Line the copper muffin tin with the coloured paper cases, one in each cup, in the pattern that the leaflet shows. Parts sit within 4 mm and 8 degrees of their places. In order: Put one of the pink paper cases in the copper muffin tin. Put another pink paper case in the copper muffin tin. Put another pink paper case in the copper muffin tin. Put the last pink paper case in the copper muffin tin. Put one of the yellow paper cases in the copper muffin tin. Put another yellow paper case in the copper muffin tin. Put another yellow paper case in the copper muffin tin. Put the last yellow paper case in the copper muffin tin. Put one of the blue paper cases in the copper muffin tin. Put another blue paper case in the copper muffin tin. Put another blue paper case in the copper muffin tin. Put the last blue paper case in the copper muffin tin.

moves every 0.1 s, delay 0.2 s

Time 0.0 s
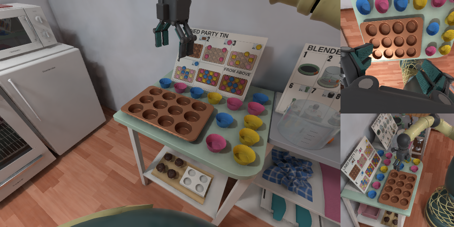C541 R502545379500600500561500421112e580513292 E552541

hold
R501500500
B500500502
R502500499 B500500503
R502500499500501500500 B500500505
R504500500 B500500507
R505500500500501500500 B500500508
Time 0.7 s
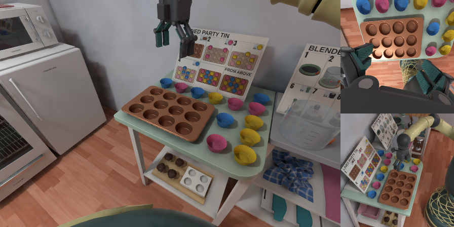C541 R503545379500600500561500421112e581513292 E552541

R507499499500501500500 B500500510
R509499499500502500500 B500500511
R510500499500502500500 B500500512
R511500499500502500500 B500500514
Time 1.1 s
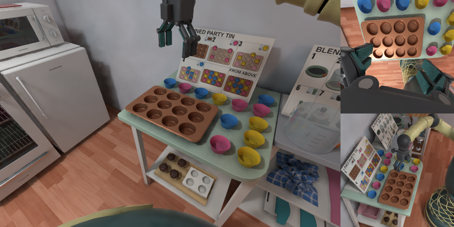C541 R505545379500600500560500420112e583513291 E552541

R513499498500502500500 B500500515
R515499498500502500500 B500500516
R517500497500503500500 B500500518
R517500497500504500500 B500500519
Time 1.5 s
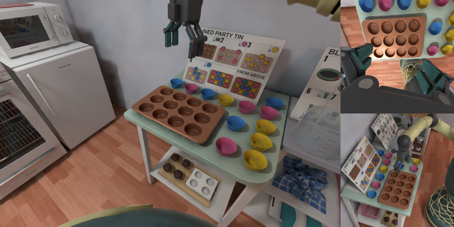C541 R511545378500600500557500418112e587513289 E552541

R518500497500504500500 B500500519
R520500496500503500500 B500500520
R521500496500503500500 B500500521
R522500496500504500500 B500500522
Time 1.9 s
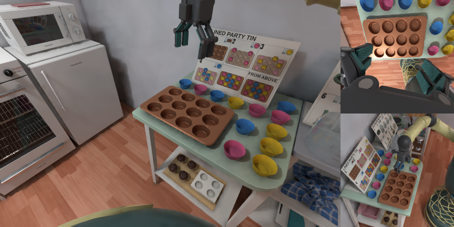C541 R519545377500600500553500415112e593513286 E552541

R522500495499505500500 B500500523
R523499494499504499500 B500500523
R523499493500504499500 B500500523
R524499493500505500500 B500500524
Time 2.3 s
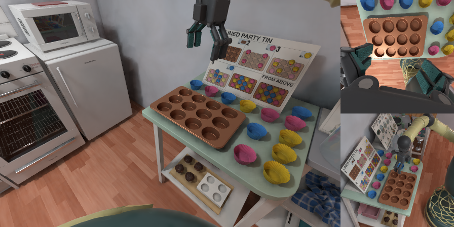C541 R528545375500600500547500412112e600513282 E552541

R525500492500505500500 B500500524
R525500492500504500500 B500500524
R525499491500505500500 B500500524
R525500491500505500500 B500500524
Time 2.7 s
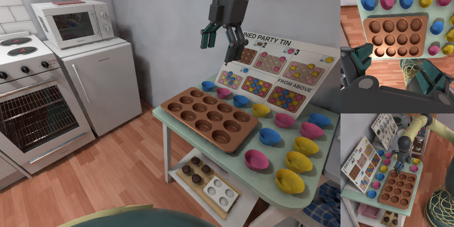C541 R538545372500600500542500409112e607513277 E552541

R524500491500505500500 B500500524
R524500491499505500500 B500500524
R524499490499504500500 B500500523
R523500489500504500500 B500500522
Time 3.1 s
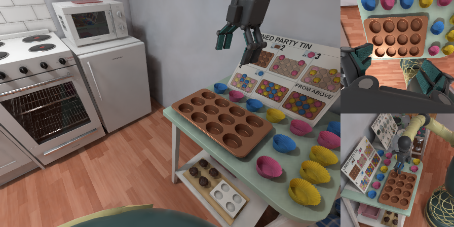C541 R550545367500600500534501406112e615513270 E552541

R523500488500505500500 B500500521
R522500489500505500500 B500500521
R521500490500504500500 B500500520
R520499490499504500500 B500500519
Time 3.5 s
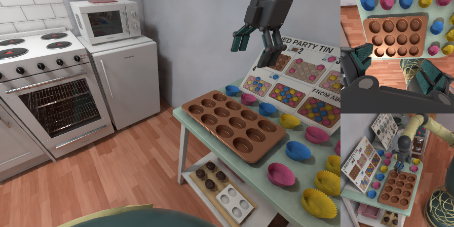C541 R561545363500600500527500404112e622514263 E552541

R519499489499504500500 B500500518
R518500489500504499500 B500500517
R517500489500503499500 B500500516
R515499490500503500500 B500500515
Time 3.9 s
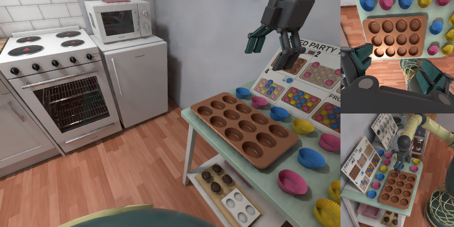C541 R570545358500600500521500402112e627514257 E552541

R514499491500503500500 B500500513
R514500491500503500500 B500500511
R512500492500503500500 B500500510
R511500493499503500500 B500500509
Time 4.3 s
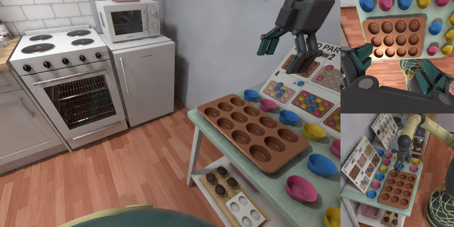C541 R576545354500600500516500401112e632514251 E552541

R509500494499502500500 B500500508
R507500495500501500500 B500500506
R506500495500501500500 B500500504
R506499496500501500500
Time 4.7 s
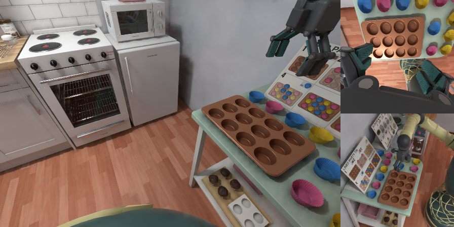C541 R581545350500600500512500401112e635514247 E552541

R504499497500501500500 B500500501
R503500497500501500500
hold
R501500499
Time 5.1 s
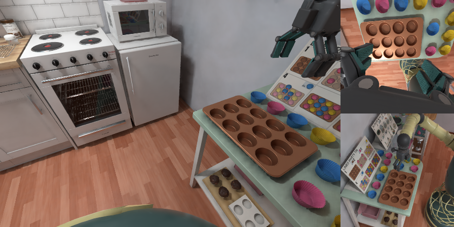C541 R583545349500600500511500401112e636515245 E552541

hold
hold
hold
E492500
E469500
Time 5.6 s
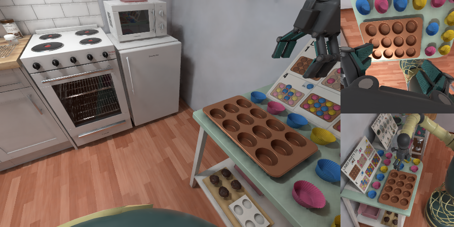C541 R584545348500600500511500401112e636515244 E552541

E436500
E405500
E385500
E382500
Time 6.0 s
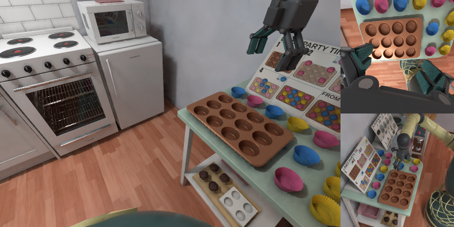C541 R563545361500600500527500404112e632515267 E543541

E397500
E427500
hold
hold
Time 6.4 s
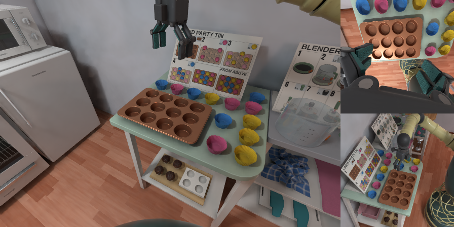C541 R494545375500600500569500427112e599515324 E515541

hold
hold
hold
hold
hold
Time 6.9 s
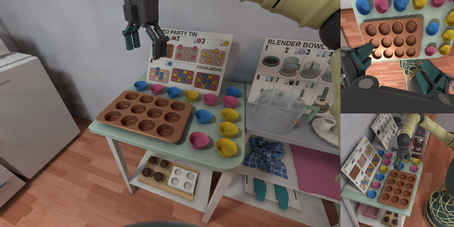C541 R480545374500600500575500434112e589515333 E509541

R505505496501501499468e506491493
R511511492501503498500e512484486
R517516487502505498500e519488486
R522521484502506497500
R527526481502506497500
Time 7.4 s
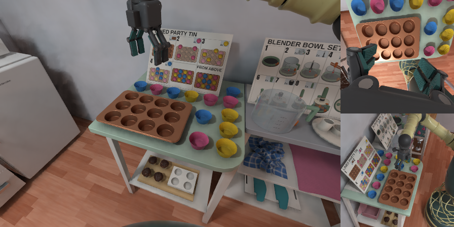C541 R482547372502600501574499433100e592511330 E509541

R530529478503507497500
R531530476503507496500
R531531477502507496500
R531531477502506497500
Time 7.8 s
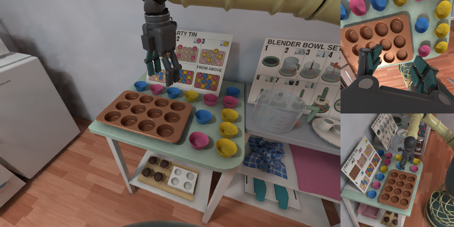C541 R495561363507600506566500425080e604511325 E509541

R532530477502506496500
R531530477502507496500
R530531477502507496500e525510489
R531531477502507496500
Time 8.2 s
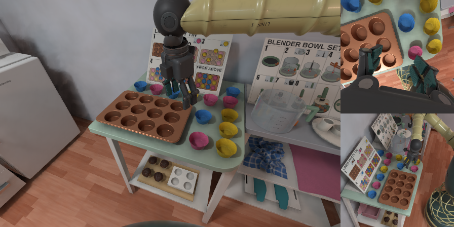C541 R510575352513599509558499418080e617513319 E509541

R530530479502507497500
R524524481501506497500
R519519485501505497500
R512513491501504497500
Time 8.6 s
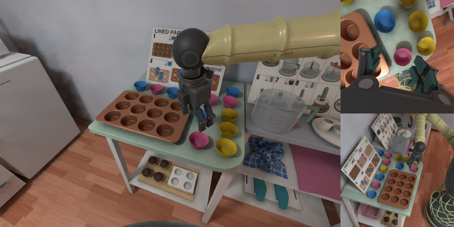C541 R523588343519598511549500413080e627516313 E509541

R507508495501503498500
R503504497501502499500
R501502499500501499500
R500500500
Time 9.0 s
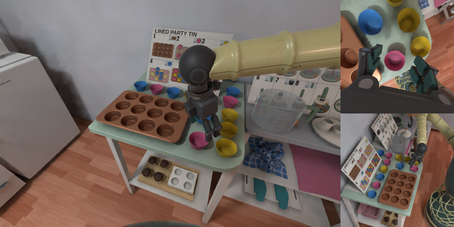C541 R528593339523597511544500410080e631517311 E509541

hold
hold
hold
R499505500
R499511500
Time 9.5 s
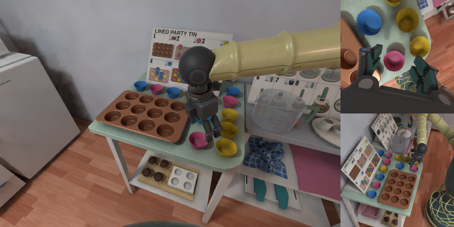C541 R528593339523597511543500410080e631517311 E509541

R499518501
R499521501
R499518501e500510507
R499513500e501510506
